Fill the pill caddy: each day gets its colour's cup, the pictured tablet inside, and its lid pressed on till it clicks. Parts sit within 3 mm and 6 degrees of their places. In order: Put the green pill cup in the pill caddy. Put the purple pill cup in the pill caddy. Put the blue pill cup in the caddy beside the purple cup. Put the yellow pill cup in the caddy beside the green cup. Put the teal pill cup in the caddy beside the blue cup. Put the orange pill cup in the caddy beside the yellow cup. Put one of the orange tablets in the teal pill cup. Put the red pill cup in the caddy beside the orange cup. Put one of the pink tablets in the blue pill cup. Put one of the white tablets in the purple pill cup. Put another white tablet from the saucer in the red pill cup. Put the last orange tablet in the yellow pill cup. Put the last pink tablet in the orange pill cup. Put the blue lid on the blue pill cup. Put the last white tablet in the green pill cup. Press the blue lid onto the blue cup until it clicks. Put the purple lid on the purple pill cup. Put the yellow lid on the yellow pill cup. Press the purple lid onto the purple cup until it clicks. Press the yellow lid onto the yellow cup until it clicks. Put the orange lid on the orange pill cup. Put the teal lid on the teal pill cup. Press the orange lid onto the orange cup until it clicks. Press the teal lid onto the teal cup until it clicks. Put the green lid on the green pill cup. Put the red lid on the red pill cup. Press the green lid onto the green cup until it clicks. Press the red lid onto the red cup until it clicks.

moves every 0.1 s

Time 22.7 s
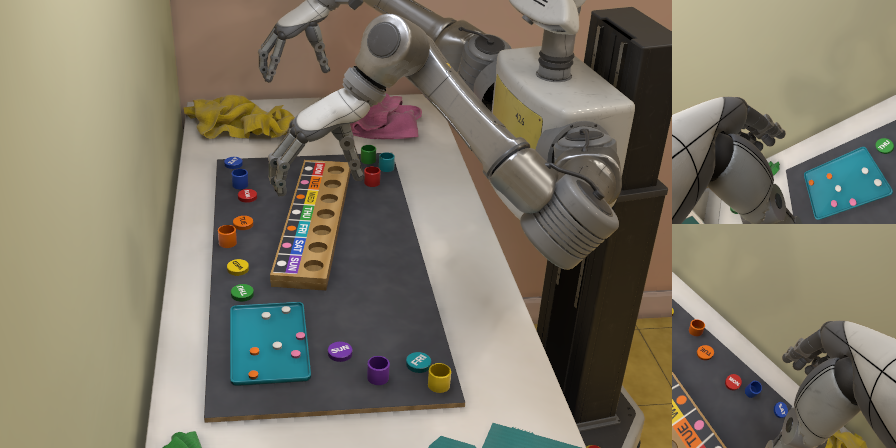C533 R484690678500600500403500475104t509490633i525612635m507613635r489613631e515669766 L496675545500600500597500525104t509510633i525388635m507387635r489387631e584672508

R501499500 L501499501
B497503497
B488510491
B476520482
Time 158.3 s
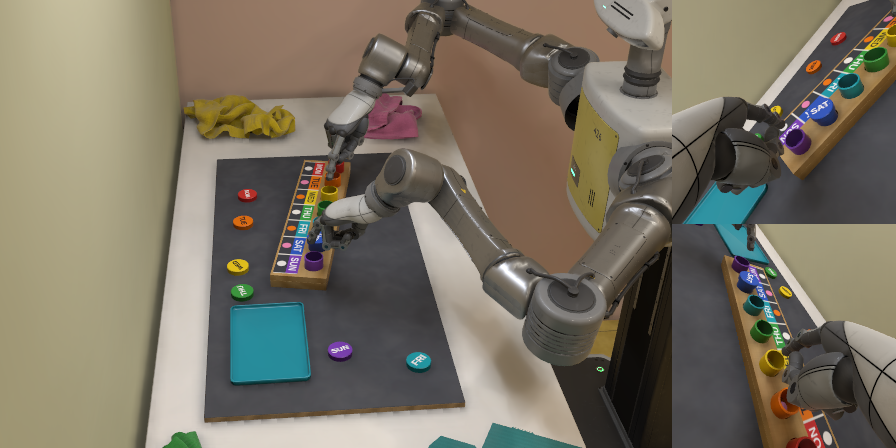C533 R510736665500600500425500434000t527585602i531618631m505544570r489541563e566687763 L507735580494600502592506462000t527413602i532379630m505458576r489460569e585707498

Lm500500497r500499494
R501502498502500498500 L500503500498500496500r500499495
R501508496505500495500 L499508500496500488500t500501500
R501512495507500493500 L498513500495500486500m501500497
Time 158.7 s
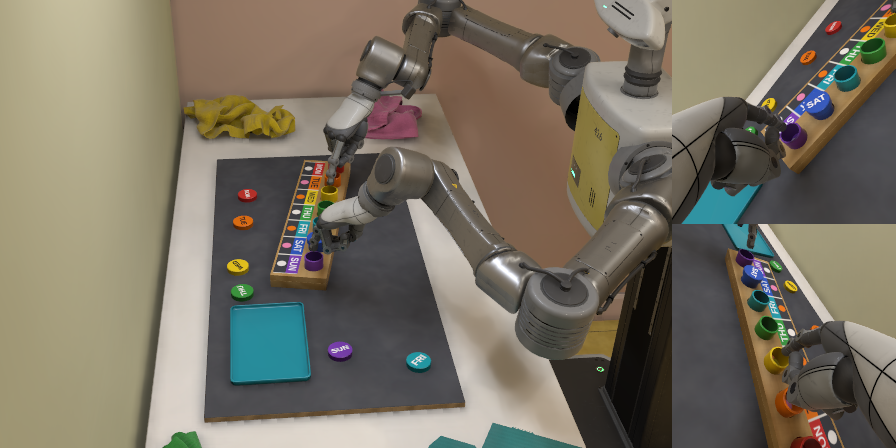C533 R511738664505600504425506434000t527585602i531618631m505544570r489541563e564687761 L507738580505600498592495462000t527414602i531381631m505458575r489459564e582705500

R501513495506500493500 L498516500495500489500
R502510496504500495500 L500515499497500494500
R502507498 L501511500
R502503500501500500500 L501507500m500500497
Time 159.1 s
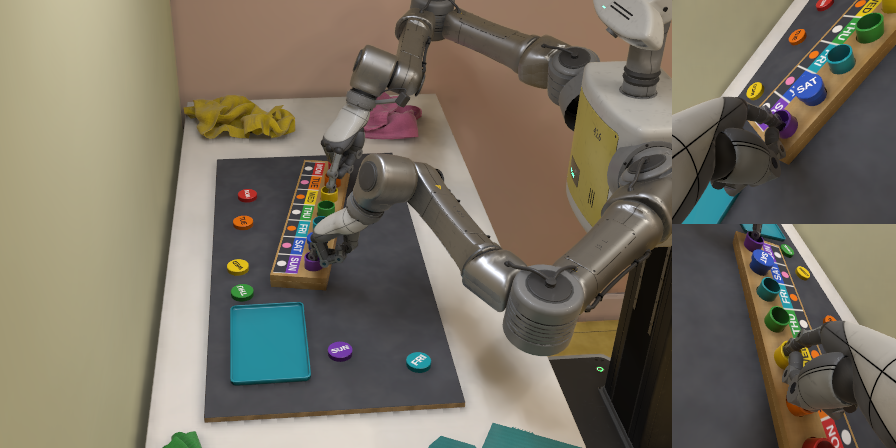C533 R511742663511599509426514435000t527585602i531618631m505544570r489541563e560687757 L507744579513599495591486462000t527414602i531381631m506457574r489459564e578706503

R500501502 L501503501
R498500504 L501501502
R498500504 L501500505
R498501504 L501500505m500500497
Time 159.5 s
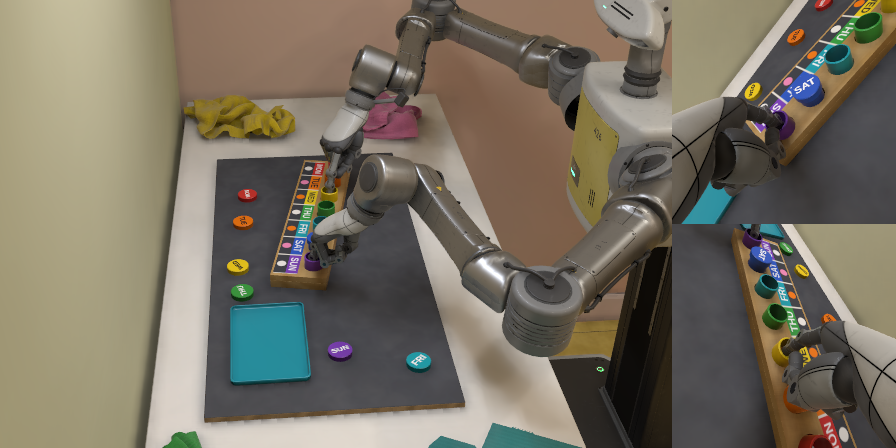C533 R510742664511599509426514434000t527585602i531619631m505544570r489541563e561687758 L507744580512599495592487462000t527414602i531381631m505457573r489459564e578707503

R498501504 L501500504
R499503503 L501496502
R501504500 L501491501m501500497
R502501498 L502483499500500501500e499488500
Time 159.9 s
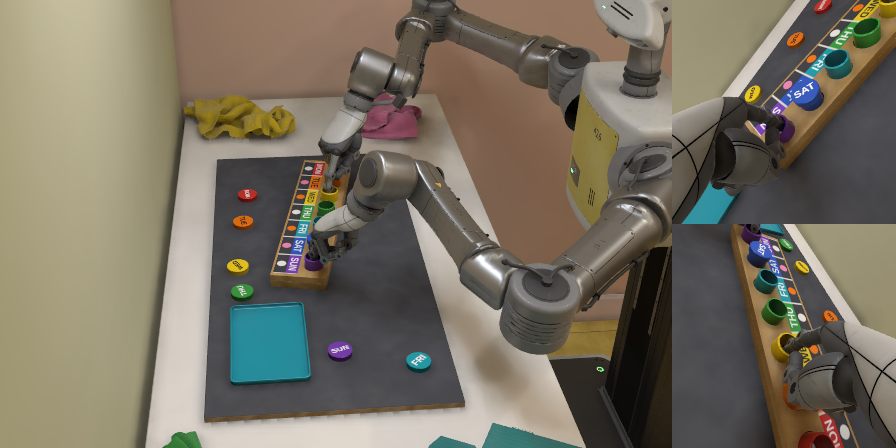C533 R510744665511599509426514435000t527585602i531618631m505544570r489541563e561688758 L507743581513599495592486462000t527414602i531381631m506457571r489459564e577706504

R503494498 L502475496501500503500
R503484498499500501500 L493473496502500506500
R502476499498500503500 L476476498504500510500
R498476503497502504500 L463480500504499509500
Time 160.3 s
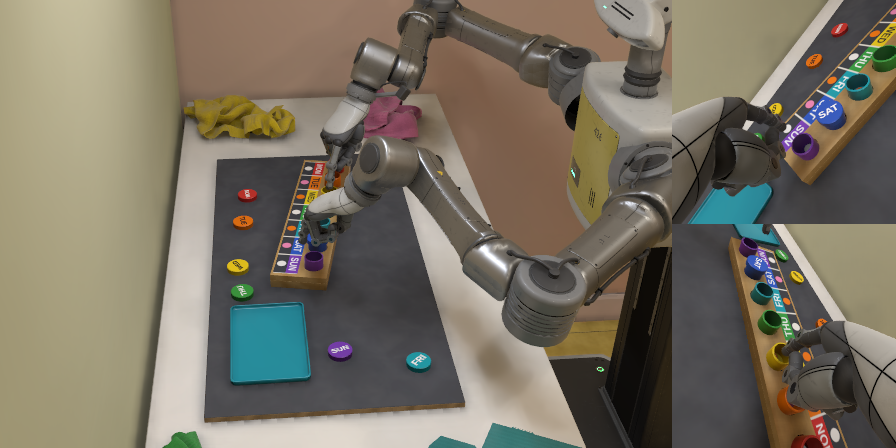C533 R510737664508599508425511435000t527585602i531618631m505544570r489541563e561686758 L500732580502600499592497462000t527414602i531381631m506457571r489459564e578702503

R492482509496505505500 L459482501
R487488512495507505500 L467485502501499502500
R486491514495507505500 L484491502
R483488515497509505500 Lm500500498
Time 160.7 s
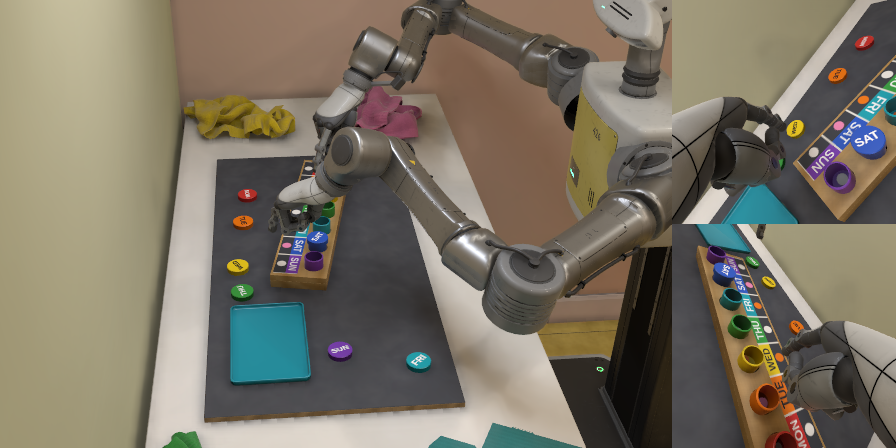C533 R504733669502600501419502442000t527585602i531618631m505544570r489541563e565685762 L489728581500600500593500463000t527414602i531381631m506457571r489459564e572701509

R477483519499513503500e503494502
R478485517500512501500e500493499
R488492509
hold
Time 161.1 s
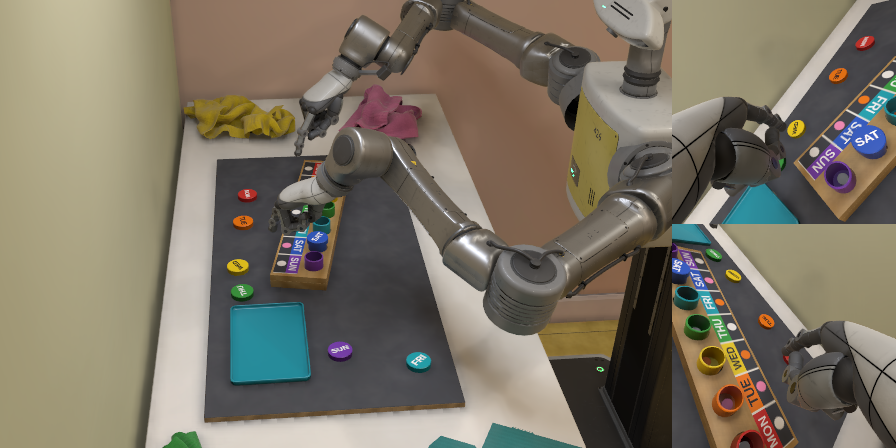C533 R497728674500600500412500452000t527585602i531618631m505544570r489541563e567683763 L489728581500600500593500463000t527414602i531381631m506457571r489459564e572701509

L501499500
hold
hold
R504502501500498500500 L505500509
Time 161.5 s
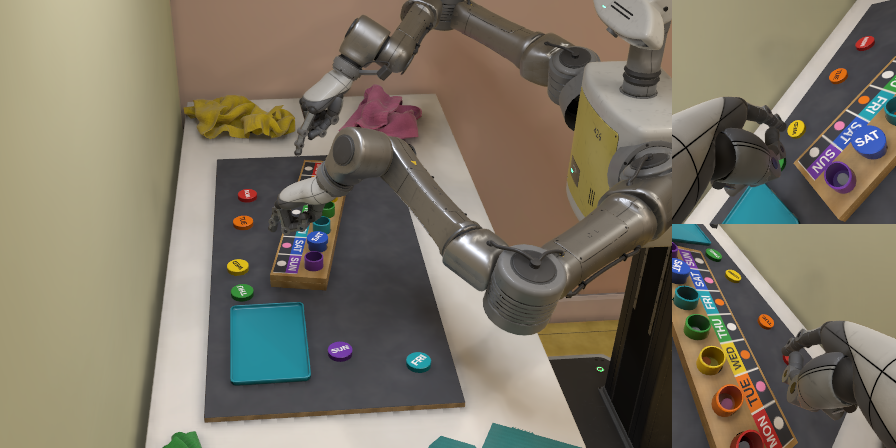C533 R497728674500600500412500452000t527585602i531618631m505544570r489541563e567683763 L489728581500600500593500463000t527414602i531381631m506457571r489459564e572701509

R508504503500495500500 L510502521
R512506507500491500500 L515504534
R515507508500488500500 L518505543
R517508509500488500500 L520505547
